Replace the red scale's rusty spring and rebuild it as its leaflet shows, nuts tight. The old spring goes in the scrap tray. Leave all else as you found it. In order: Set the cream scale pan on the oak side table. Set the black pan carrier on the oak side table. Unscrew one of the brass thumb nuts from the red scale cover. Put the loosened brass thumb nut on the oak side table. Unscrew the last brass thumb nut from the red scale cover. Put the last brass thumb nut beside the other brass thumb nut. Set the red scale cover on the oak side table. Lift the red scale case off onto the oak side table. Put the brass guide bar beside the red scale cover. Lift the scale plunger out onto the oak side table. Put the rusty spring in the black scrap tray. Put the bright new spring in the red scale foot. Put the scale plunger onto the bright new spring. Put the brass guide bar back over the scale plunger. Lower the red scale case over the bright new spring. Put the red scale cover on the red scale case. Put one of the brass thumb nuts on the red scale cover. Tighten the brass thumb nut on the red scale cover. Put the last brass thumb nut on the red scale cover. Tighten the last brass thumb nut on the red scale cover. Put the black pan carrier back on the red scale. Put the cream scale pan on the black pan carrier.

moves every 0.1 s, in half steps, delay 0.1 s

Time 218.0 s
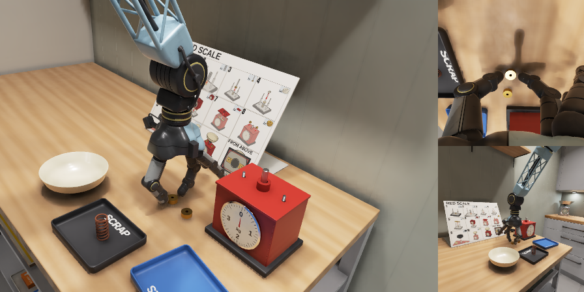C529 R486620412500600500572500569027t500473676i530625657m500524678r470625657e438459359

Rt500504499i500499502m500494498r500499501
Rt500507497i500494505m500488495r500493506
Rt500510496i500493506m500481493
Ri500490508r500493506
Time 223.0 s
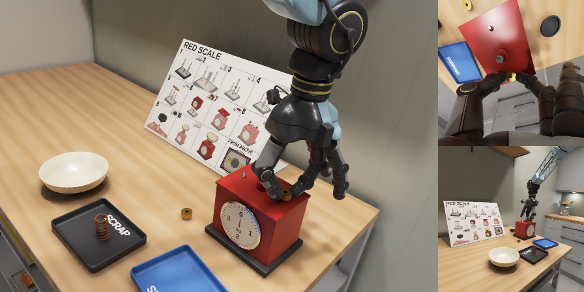C529 R539587379500600500596500529017t500478675i530608670m500519678r470594676e451456335

R502500500500552500500t500502499m500497499
Rt500499500m500501500
R500500500500500500500
R500500500500484500500m500501500
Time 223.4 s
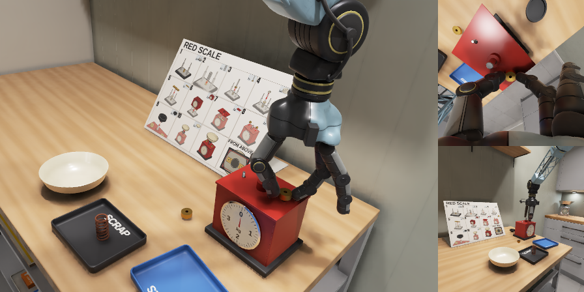C529 R539587379500600500600500497020t500476676i530608670m500520678r470594676e449456340

R500500500500450500500t500499500m500501500
R500500500500418500500t500497500i500501499m500504500r500502499
R500500500500402500500
R500500500500400500500t500498499
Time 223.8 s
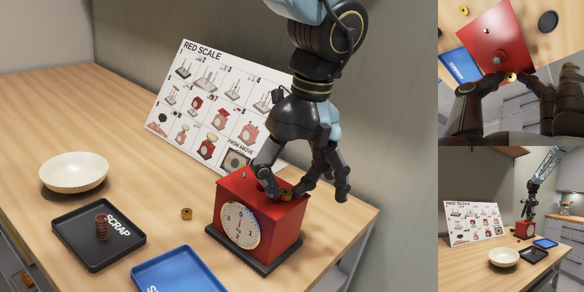C529 R539587379500600500593500537025t500474676i530607671m500523678r470595676e451456337

R500500500502402500500i500505497r500505498
R498502500502402500500t500499500i500510493r500523487
R498502500500402500500t500503501i500520485m500496500r500528482
R498500500500402500500m500495500e522506460
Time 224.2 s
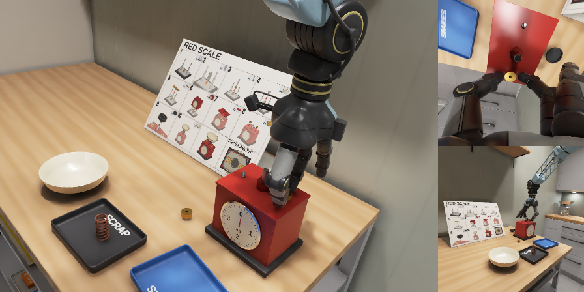C529 R539587379500600500547500588028t500473675i530610669m500525678r470608669e454456330

R500498502500420500500
R500500498502458500500t500501500m500499500
R500500502500506500500t500505498i500502498m500492497r500499501
R500500500500556500500t500510496i500497502m500484494r500493506
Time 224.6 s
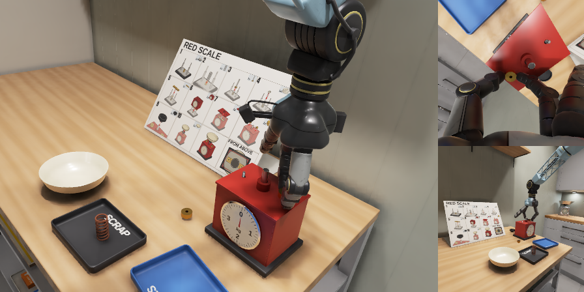C529 R539587379500600500504500600022t500476676i530622659m500521678r470624657e457457323

R500500500500586500500t500514495i500493505m500478491
R500498500500598500500i500492506m500480492r500492506
R500498500500600500500t500514495i500495504r500492506
R500498500498600500500i500498502r500492506
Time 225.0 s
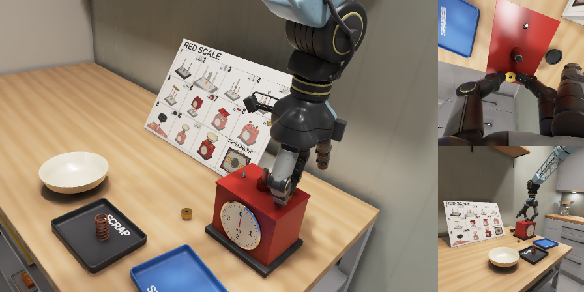C529 R539588379500600500559500581017t500477675i530610669m500518677r470616664e455456329

R500498498498600500500r500492505
R500498498500600500500i500499500r500492505
R500498498500598500500t500513496i500499501m500482493r500492505
R500498500500574500500t500506498m500491497r500499501
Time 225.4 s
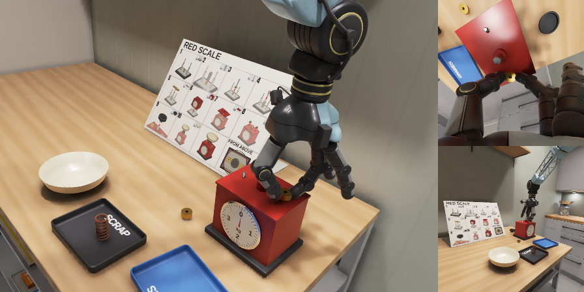C529 R539587379500600501598500522017t500477675i530608670m500518677r470607670e451456336

R500498500498536500500t500499500i500501500m500499500r500505497
Rm500501500
R500500500500496500500t500499500
R500500500500472500500m500501500
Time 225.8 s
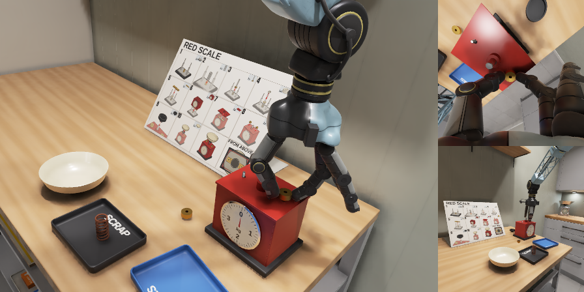C529 R539587379500600500600500498021t500476676i530608671m500520678r470610669e449456340

R500500500500436500500t500499500
R500500500500410500500t500497500m500502500
R500500500502400500500t500497499m500502499
R498500500502400500500m500502499e522500456
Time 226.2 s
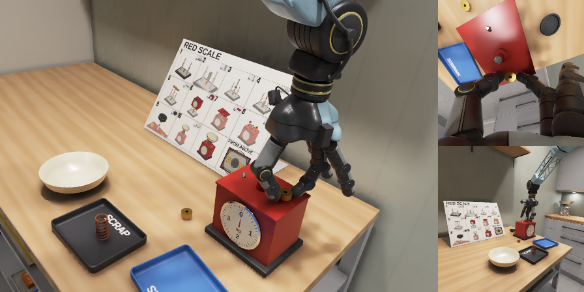C529 R539587379500600500590500543024t500474676i530607671m500521678r470610668e451456337

R498500500500402500500t500499500i500506496m500502500r500503498
R498500500500402500500t500500501i500518486m500500501r500515489
R498500502500402500500t500503501m500498501
R500500500500404500500m500497501
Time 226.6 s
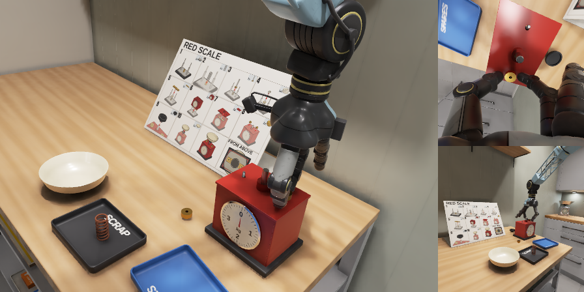C529 R539588379500600500540500592027t500472676i530616664m500523678r470617663e455456328

R500500500500434500500t500505500m500497500
R500500500500476502500t500501500i500502498
R500500500500528502500t500505498i500499500m500492497r500498502
R500500500500570500500t500510496i500496503m500484494r500493506
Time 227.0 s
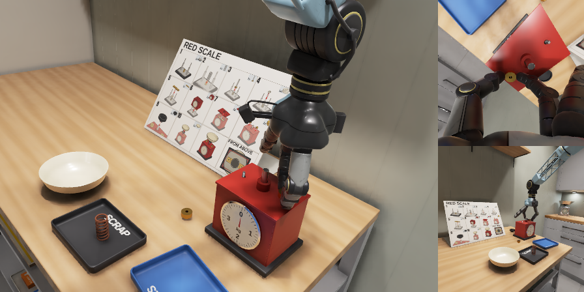C529 R539588379500600500511500599021t500476676i530622659m500520678r470624657e457457325

R500500500500594498500t500514495i500493506m500478491
R500500500500600500500i500493505r500492506
R500498500500600500500i500495504r500492506
R500498498498600500500t500513495i500495503r500492506
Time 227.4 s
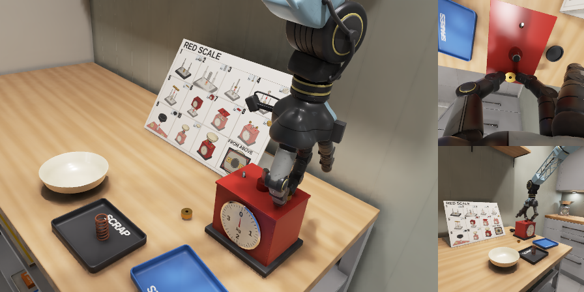C529 R539588379500600501565500576018t500477675i530613667m500518677r470616664e454456330

R500498500498600500500i500494504r500492505
R500498498500598500500r500492505e485500530
R500498498500592500500t500510496m500485494r500495503
R500498500500558500500t500503499i500501499m500495498r500502499
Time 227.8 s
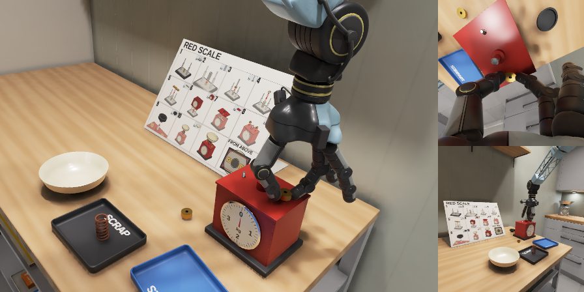C529 R539588379500600501599500515018t500477675i530607671m500518677r470607670e451456337

R500498500498522500500t500499500i500503498m500501500r500505497
hold
R500500500500490500500t500499500
R500500500500458500500m500501500
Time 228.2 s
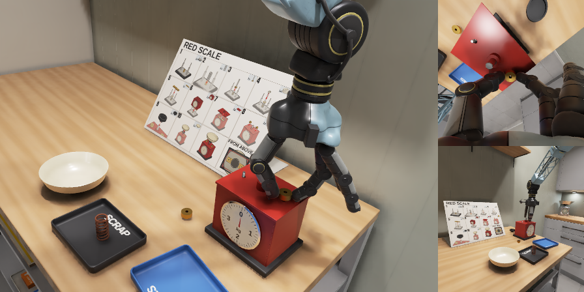C529 R539588379500600500600500498021t500475675i530609669m500520678r470610668e449457340

R500500500500424500500t500498500m500502500
R498500502500404500500t500497500m500503500
R498500500502400500500m500502500
R500500500502402500500
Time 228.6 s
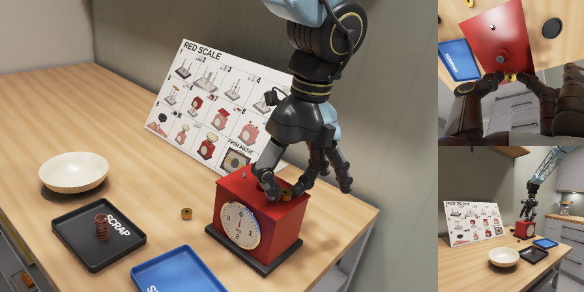C529 R539588379500600500587500550026t500473676i530610669m500522678r470611668e451456336

R500500500502402500500t500500499i500507495m500502500r500507495
R498500500500402500500t500503500i500515488m500498500r500514489
R498500500500402500500t500504500m500496500
R500500500500414500500e520506464
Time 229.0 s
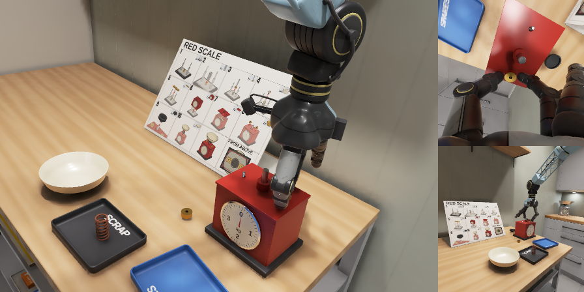C529 R539588379500600500534500594026t500474675i530619662m500523678r470620661e455456328

R500500500500448500500t500504500
Rt500502500i500500499m500496499
Rt500507498i500495504m500488496r500494505
Rt500511496i500493506m500480492r500493506
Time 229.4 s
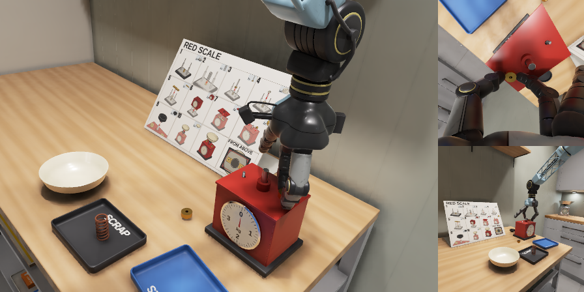C529 R539588379500600500502500600021t500476676i530623658m500520678r470624657e457457323

R500500500500514500500t500513495i500492506m500480492r500493506
R500500500500548500500t500514495i500492506m500479492r500492506
R500500500500582500500i500492506r500492506
R500500500500598500500i500492505r500492506
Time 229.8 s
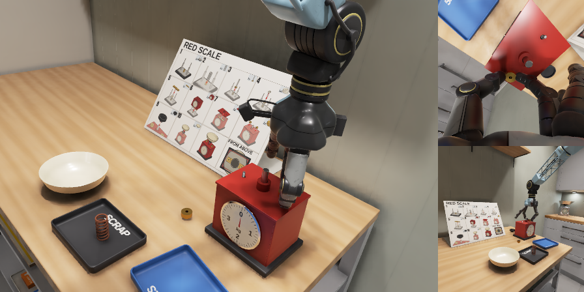C529 R539588379500600500524500597017t500477675i530614665m500518677r470615665e457457325

R500500500500600500500t500513495i500492505m500481492r500492505
R500500498500600500500t500512496i500492505r500492505
R500500498498600500500i500492505m500482493r500492505
R500500498498598500500i500492505r500492504
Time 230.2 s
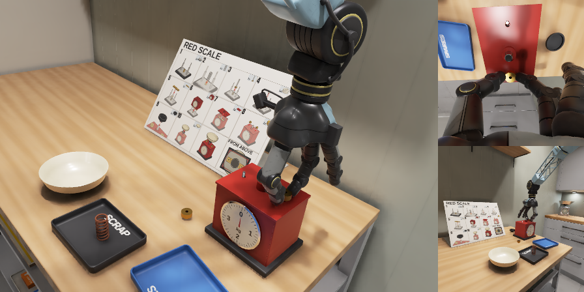C529 R539588379500600501582500557018t500477675i530605671m500518677r470606671e453456332

R500500500498598500500t500511496i500492504
R500500500500580500500t500506498i500498501m500490497r500499500
R500500500500544500500t500501500i500504498m500499500r500505498
Rt500499500i500506497m500501500
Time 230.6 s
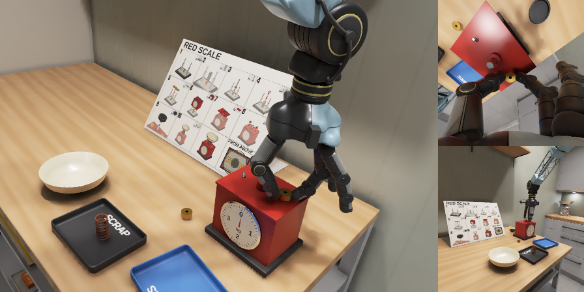C529 R539588379500600500600500499018t500477675i530598675m500518678r470600674e449457340

R500500500500498500500
R500500500500478500500t500499500m500500499
R500500500500444500500m500501500
R500500500500414500500t500497500m500503500
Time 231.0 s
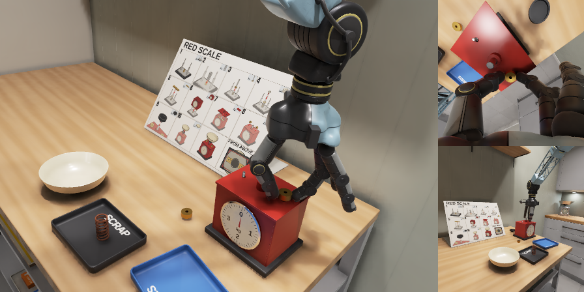C529 R539588379500600500600500507022t500475676i530603672m500520678r470605672e449456340

R500500500500402500500
R500500500500400500500t500497500e520500458
R498498500502402500500i500504498m500502500r500503498
R498498500502402500500t500501500i500521485m500499500r500520485
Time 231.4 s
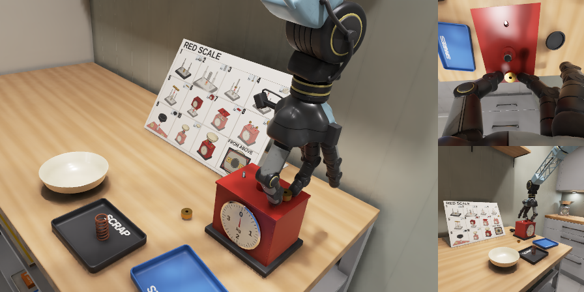C529 R539588379500600500572500569027t500473676i530603672m500523678r470605672e453456333

R498498500500402500500t500505500m500496500
R500500500500402500500
R500500500500426500500t500505500
R500500500t500502499m500496498
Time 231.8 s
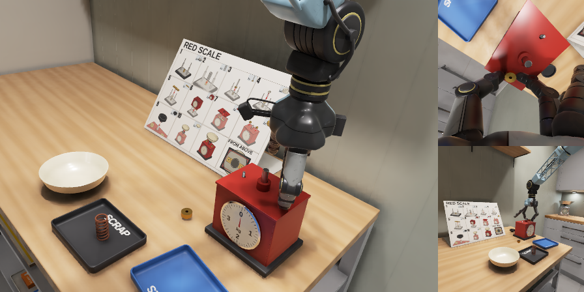C529 R539588379500600500511500599022t500475676i530623658m500521678r470624658e456457325

R500500502500518500500t500506497i500496504m500488495r500497502
R500500500500564500500t500511495i500493506m500481492r500493506
R500500500500590500500t500513495i500493506m500480492r500492507
R500498500500598500500i500492506r500492506
